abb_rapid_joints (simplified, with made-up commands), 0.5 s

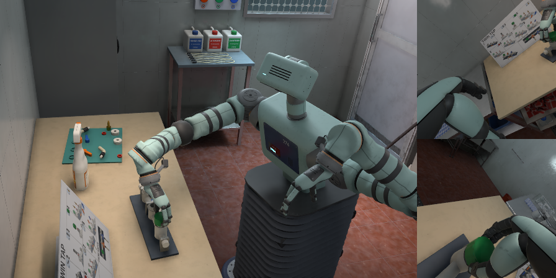R joints 91 22 -41 55 117 -98 -19, 623 35 107, -1 -1 -100, -6 100 -1, 35, tips 13 15 105, 20 64 106, 5 63 105. L joints -10 101 71 120 137 -113 76, 406 365 329, -1 0 -100, -100 0 1, 81, tips 13 10 103, 18 -89 104, 3 -90 105. Torso joints 127. Base. Camera 1065 922 973, -48 -72 -50, -86 51 8
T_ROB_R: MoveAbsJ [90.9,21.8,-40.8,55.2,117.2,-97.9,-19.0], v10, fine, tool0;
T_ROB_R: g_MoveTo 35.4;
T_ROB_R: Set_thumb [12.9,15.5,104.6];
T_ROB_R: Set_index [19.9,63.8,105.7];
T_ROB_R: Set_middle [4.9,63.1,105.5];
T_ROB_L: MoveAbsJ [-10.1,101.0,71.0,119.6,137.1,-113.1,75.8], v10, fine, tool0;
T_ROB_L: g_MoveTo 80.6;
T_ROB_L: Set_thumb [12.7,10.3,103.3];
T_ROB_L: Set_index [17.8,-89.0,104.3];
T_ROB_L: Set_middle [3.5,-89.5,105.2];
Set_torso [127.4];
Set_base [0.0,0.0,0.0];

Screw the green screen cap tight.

T_ROB_R: MoveAbsJ [88.3,30.8,-52.5,84.2,80.7,-85.9,55.7], v300, fine, tool0;
T_ROB_R: g_MoveTo 20.4;
T_ROB_R: Set_thumb [14.0,30.3,101.7];
T_ROB_R: Set_index [18.9,54.9,104.5];
T_ROB_R: Set_middle [4.9,55.0,103.4];
T_ROB_L: MoveAbsJ [-10.1,101.0,70.9,119.6,137.0,-113.0,75.8], v10, fine, tool0;
Set_base [0.1,-0.1,0.0];
